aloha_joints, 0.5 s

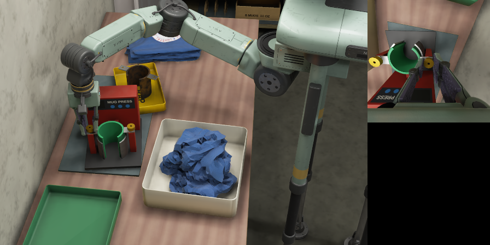R joints 12 107 -86 82 -74 96 -40, 717 289 129, 0 0 -100, 93 36 0, 21. Torso joints 502. Base. Camera 31 1442 1354, 24 -69 -68, -95 -30 -2
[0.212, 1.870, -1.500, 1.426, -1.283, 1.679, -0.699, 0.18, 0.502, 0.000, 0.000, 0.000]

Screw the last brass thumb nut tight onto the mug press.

[0.214, 1.944, -1.583, 1.426, -1.200, 1.611, 0.465, 0.14, 0.501, 0.000, 0.000, 0.000]
